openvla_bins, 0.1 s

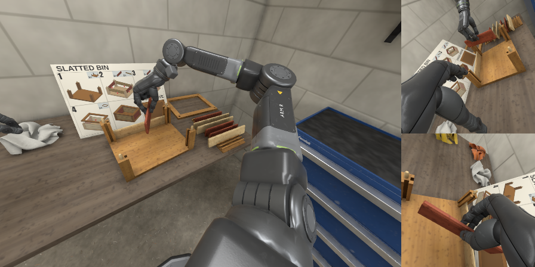R -200 -90 508, -14 76 64, -97 2 -24, 3, tips 14 37 124, 24 54 126, 5 55 125, -10 43 56, -22 42 51. L -453 31 277, 8 53 84, -57 72 -40, 96, tips 15 12 123, 21 -106 124, 4 -106 125, -13 -107 122, -28 -104 102. Base. Head -54 36. Camera 475, 13 -75 -65

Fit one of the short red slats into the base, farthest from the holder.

117 134 119 129 117 119 0 128 128 128 128 128 128 128 128 128 128 128 128 128 128 128 128 128 128 128 128 128 255 128 128 128 128 128 128 128 128 128 128 128 128 128 128 128 128 128 128 128 128
